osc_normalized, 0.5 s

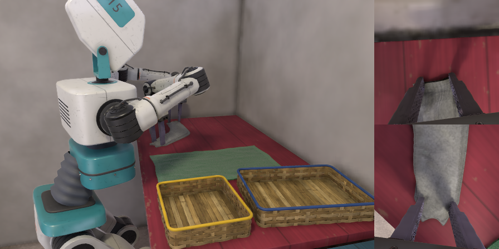R 342 122 18, 10 3 -99, 29 -96 0, 48. L 584 376 19, 6 20 -98, 96 -28 0, 48. Base. Camera -214 -953 474, 53 79 -30, 83 -56 0

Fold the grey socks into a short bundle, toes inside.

[0.036, -0.144, 0.285, 0.000, 0.000, 0.000, 0.25, -0.061, -0.112, 0.277, -0.035, 0.028, -0.293, 0.31, 0.000, 0.000, 0.000]
